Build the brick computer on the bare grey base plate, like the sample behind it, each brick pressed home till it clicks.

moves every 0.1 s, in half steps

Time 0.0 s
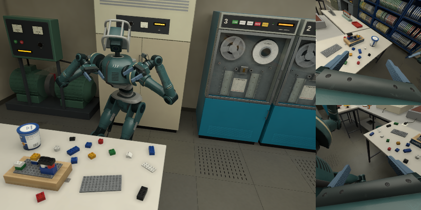C526 R402632606565555448445488418110e318658649 L463604551423543453447497585110e535649588

hold
R500496500 L500496500
R500484500e500484500 L500484500e500484500
R500468500e500468502 L500468500e500468500
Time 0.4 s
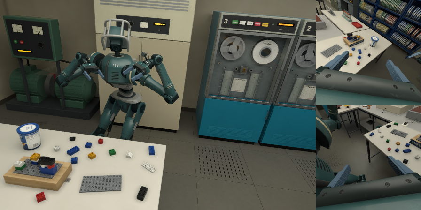C526 R402629606565555448445488418110e318656649 L463602551423543453447497585110e535648588

R500454500e500456500 L500456500e500456500
R500446500e499448494 L500448500e502446498
R500448500e499448494 L500448500e502446498
R500456500e500456498 L500454500e500454500
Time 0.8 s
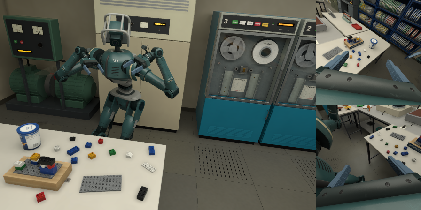C526 R402620606565555448445488418110e318646648 L463592551423543453447497585110e535637588

R500458500e500458500 L500458500e500458500
R500460500e500460500 L500460500e500460500
R500464500e500464502 L500464500e500464500
R500464500e500464502 L500462500e500464500
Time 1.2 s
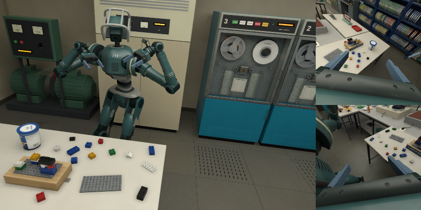C526 R402611606565555448445488418110e318637648 L463584551423543453447497585110e536628588

R500462500e500462502 L500462500e500462500
R500466500e501466504 L500466500e498468502
R500480500e501478508 L500480500e496482503
hold
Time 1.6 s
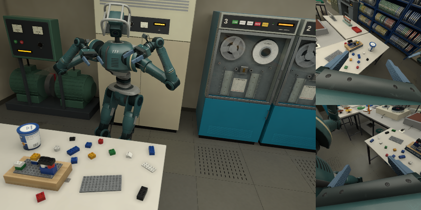C526 R402604606565555448445488418110e318630649 L463577551423543453447497585110e535622588

hold
hold
hold
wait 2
L500500500 B501503502
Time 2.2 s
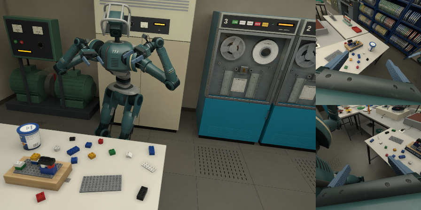C526 R402604606565555448445488418110e318630649 L463577551423543453447497585110e535622588

B503506505
B504509509
B506512511
B507515514
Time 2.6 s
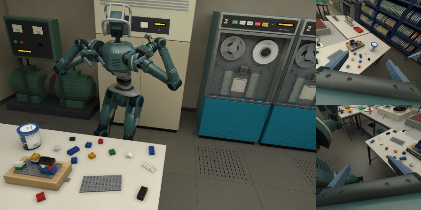C526 R405604602566555449447488416110e321630643 L467577549424543451445497583110e539622587

B508517516
B509520519
B511523521
B512526523
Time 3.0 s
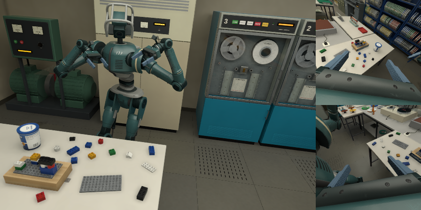C526 R414604593569555453451488414110e327630629 L479577543426543447441497580110e549622585

B512528525
B513530528
B514532529
B515534531
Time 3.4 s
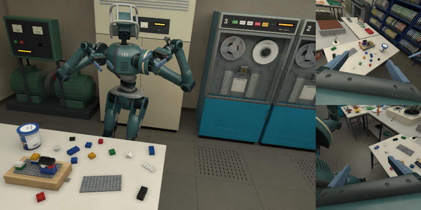C526 R428604581573555459458488410110e339630610 L497577536431543442434497575110e563622584

B516535533
B516536534
B517539535
B517540536
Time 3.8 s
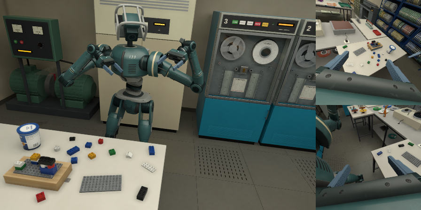C526 R447604567576555466468488406110e356630587 L520577530437543435427497568110e581622584

B518540536
B518540537
B518541537
B517540537
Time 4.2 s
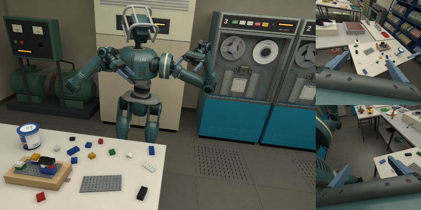C526 R470604554580555475478488403110e377630564 L547577525445543428420497560110e601622585

B517540537
B518541538
B518540537
B517539536
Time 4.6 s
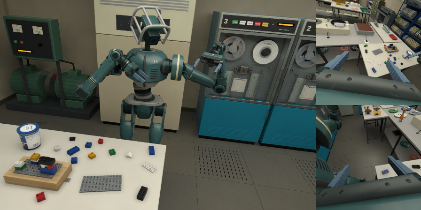C526 R494604543582555484489488401110e400630543 L573577523453543423414497551110e621622589

B516537534
B516537533
B515535531
B515534531
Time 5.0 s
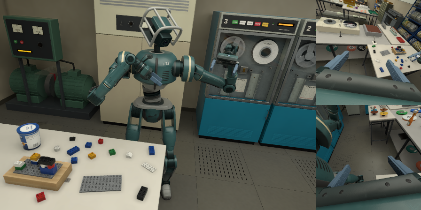C526 R517604537583555492499488401110e423630527 L597577524461543418409497542110e638622595

B514531529
B513529527
B512526525
B511524522
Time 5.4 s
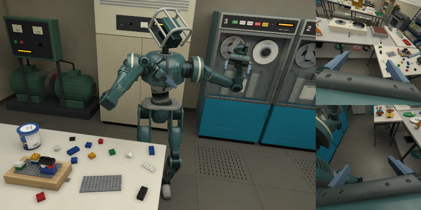C526 R533604533583555498506488401110e443630515 L615577527467543416406497535110e651622601

B510522520
B509519517
B508516515
B507514513
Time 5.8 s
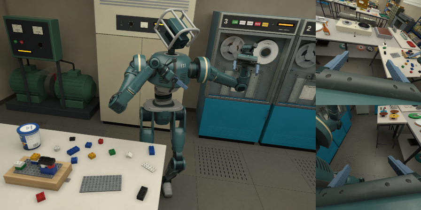C526 R548604531583555504512488402110e456630508 L630577530472543414404497529110e660622605

B505511510
B503508507
B502505505
hold
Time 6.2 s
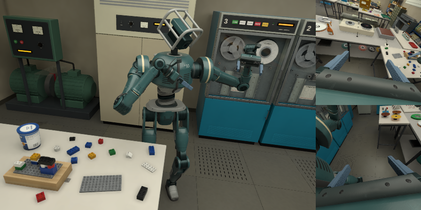C526 R553604530583555506515488402110e462630506 L635577531474543413404497527110e664622607

hold
hold
hold
hold
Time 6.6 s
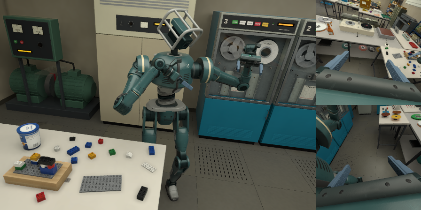C526 R553604530583555506515488402110e462630505 L635577531474543413404497527110e664622607

R495500497500502500460
R474498478500506502460
R450496456500512502460
R428496440501518504460
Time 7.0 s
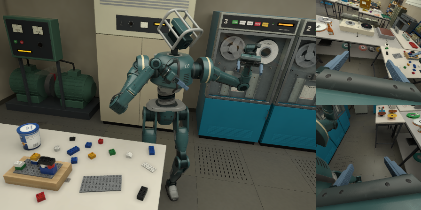C526 R546604524583556501509488401085e457630507 L635577531474543413404497527110e664622607

R415498432503522504463
R409500431503522506500
R407502433503522506500e423504548
R403502436501522504500
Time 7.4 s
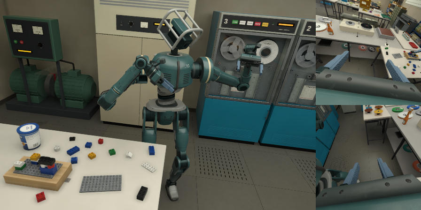C526 R527604509580559488493490401052e438630516 L635577531474543413404497527110e664622607

R402502438501524504500
R398502443503524506500
R399502445503524506500e447498556
R398504449503524506500e455502555
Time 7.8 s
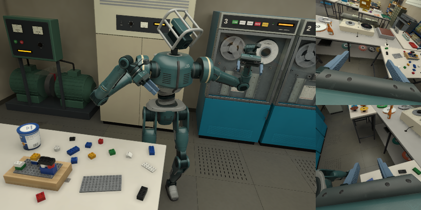C526 R505604497575562476476491403052e424630529 L635577531474543413404497527110e664622607

R396506451503522504500e463506553
R395510456503522504500e470506550
R393514458503524506500e477510545
R392518462505524505500e485514539
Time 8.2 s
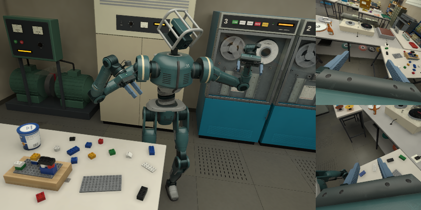C526 R485606489569564466462492408052e418632539 L635577531474543413404497527110e664622607

R394524466505524503500e482512548
R393530468505524503500e481508552
R394536472505524503500e488512547
R394544476505524503500e488512549
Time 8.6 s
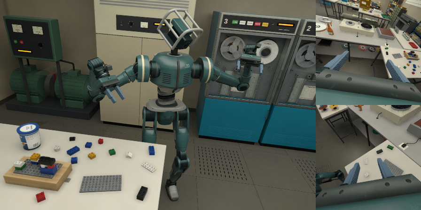C526 R459613482561566456446495416052e414634549 L635577531474543413404497527110e664622607

R399552479505524505500e494518546
R402560483505524505500
R404566487505524503500
R408572488505524503500
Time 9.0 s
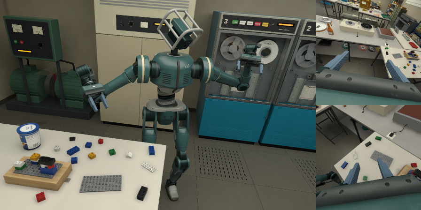C526 R441624479552569450434495425052e415640558 L635577531474543413404497527110e664622607

R413576491505524503500
R420580494504524501500
R420586498504524501500
R427590499505524503500
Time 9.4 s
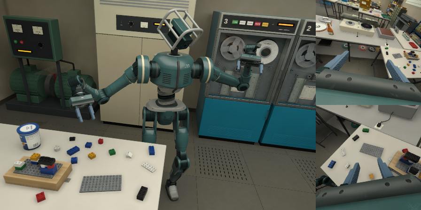C526 R421643477541572443421497439052e418646565 L635577531474543413404497527110e664622607

R431592498507524503500
R435594499506524501500
R441596502504524501500
R448602503504524501500e527530517
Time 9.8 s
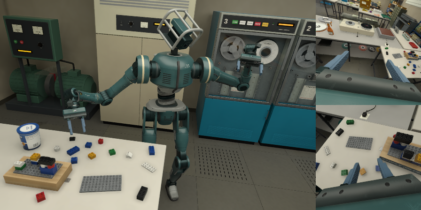C526 R407663477530574440411498454052e422651571 L635577531474543413404497527110e664622607

R454604502504524501500e531530513
R464602500504522501500e528526509
R472602501506522501500e528524509
R482586501504518501500e525520506
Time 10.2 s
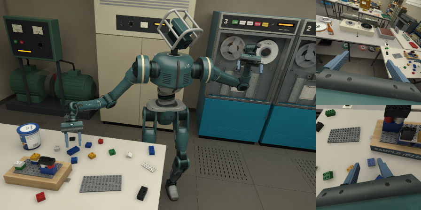C526 R400685478520577439405500469052e428657573 L635577531475543413404497527110e664622607

R490564502502512500500e519516503
R498534500
R500512500
hold
hold
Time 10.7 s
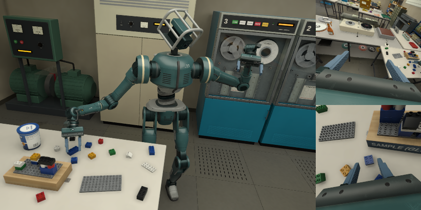C526 R399692478518577438404500472052e431659573 L635577531475543413404497527110e664622607

hold
R505528483
R508554466500498500500
R509554468
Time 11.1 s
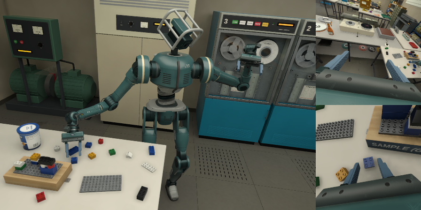C526 R401699473519577439404501471052e432660570 L635577531475543413404497527110e664622607

R504534479
R503516491
R502504498
hold
hold
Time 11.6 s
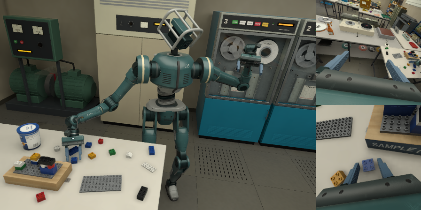C526 R401702472519577439404500471052e432660568 L635577531475543413404497527110e664622607

R500500500
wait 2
R500500500500500500460
R500500500500500500460
R500500500500500500460
R500500500500500500460
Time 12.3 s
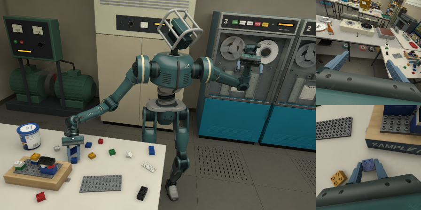C526 R401702472518577439404500471035e432660568 L635577531475543413404497527110e664622607

hold
hold
R500482498
R504450497e494496501
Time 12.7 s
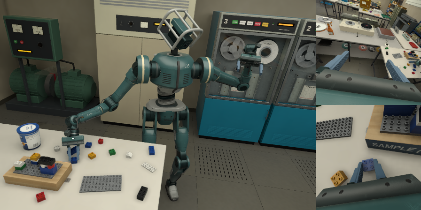C526 R401701471519577439404500471030e432660568 L635577531475543413404497527110e664622607

R512424488500504500500e493494497
R526412473500506500500e491492485
R544424452500506500500
R561450434500508500500
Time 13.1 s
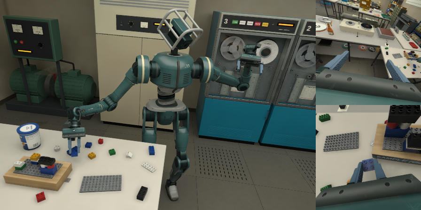C526 R407684466516577438403500475030e431659565 L635577531475543413404497527110e664622607

R573476422500508500500
R577488419500508500500e530506440
R579498419498508500500e537508436
R579508419498508500500e541506436
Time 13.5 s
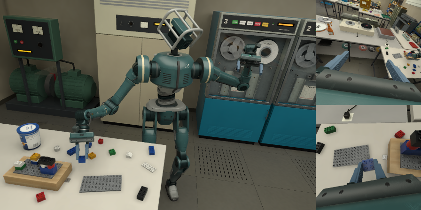C526 R423681449512577437402500481030e436659553 L635577531475543413404497527110e664622607

R577518419500508500500e546502437
R575528420500508498500e552500438
R565538432498506498500e550502449
R552546448498506500500e538500463
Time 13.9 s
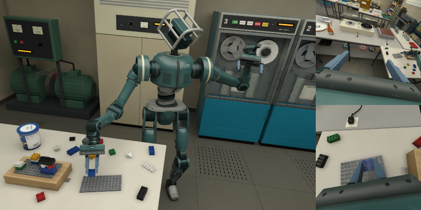C526 R437685434510577437401501486030e446659540 L635577531475543413404497527110e664622607

R534550465e517496479
R517544481500502500500e502496489
R505530493500502500500e500500498
hold
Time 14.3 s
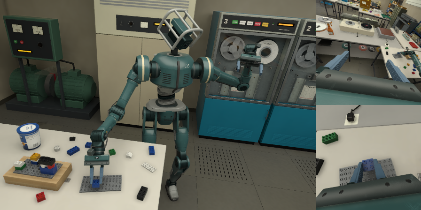C526 R444695427507577436401500489030e449659536 L635577531475543413404497527110e664622607

hold
hold
hold
hold
R502514502500498500500
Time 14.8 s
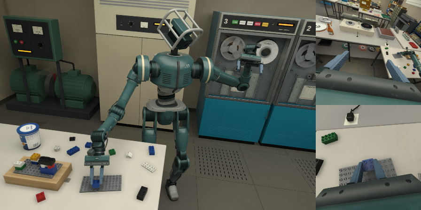C526 R444695427507577436401500489030e449659537 L635577531475543413404497527110e664622607

R505526503
R505524503500498500500
R502514502
hold
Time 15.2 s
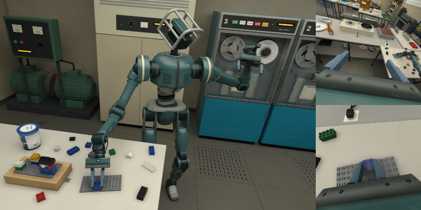C526 R444699428508576436401500487030e449660537 L635577531475543413404497527110e664622607

R500506500
hold
R500504500
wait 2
R500514500502500500500
R500524500504500499500
R500530500
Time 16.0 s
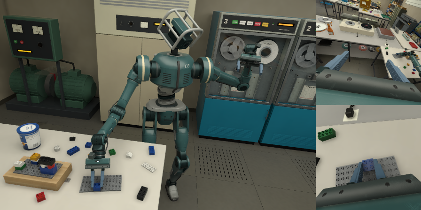C526 R444700428508577436401500488030e449659537 L635577532474543413404497527110e664622607

R500528500504500501500
R500518500
R500508500500500502500
R500504500
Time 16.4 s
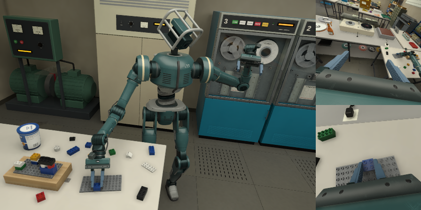C526 R444700428508577436401500488030e449659537 L635577531474543413404497527110e664622607

hold
R500504500
hold
R500504500500500500522
hold
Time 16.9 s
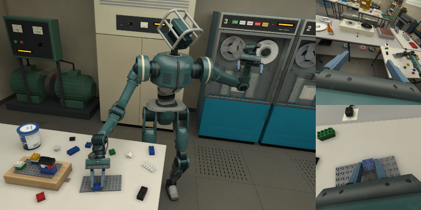C526 R444701428508577437401500488039e449660537 L635577531475543413404497527110e664622607

hold
hold
R500494502
R501470508500502500500
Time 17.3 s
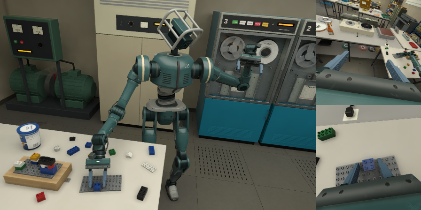C526 R445700428508577437401500488052e449660537 L635577531475543413404497527110e664622607

R501444516500508500500
R501436530500520500500e484506525
R503440542502532500500e473504533
R506450556502536500500e466500538
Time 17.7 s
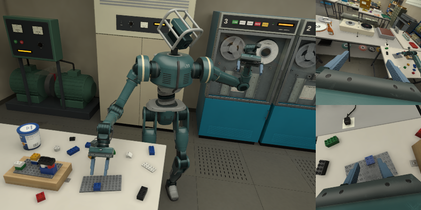C526 R445687435497577436400500505052e445661542 L635577531475543413404497527110e664622607

R507458564502536500500e463498541
R506468570502536500500e460494540
R507474574502538500500e441476535
R509482576502538500500e422452528
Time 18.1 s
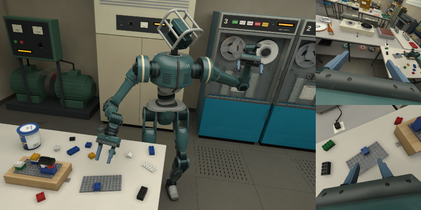C526 R446680451480578440405500532052e436659551 L635577531474543413404497527110e664622607

R510490577502538500500e418436517
R508498580502538500500e426434509
R508502582502536500500e443440502
R508508582502536498500e457448497
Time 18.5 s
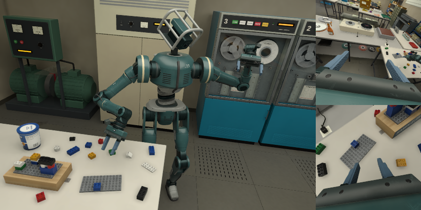C526 R449679468465578448417500556052e421646553 L635577531475543413404497527110e664622607

R506512582502538498500e470456493
R506518582502540500500e482470491
R508524580502538500500e492482489
R510530577502538500500e498492490
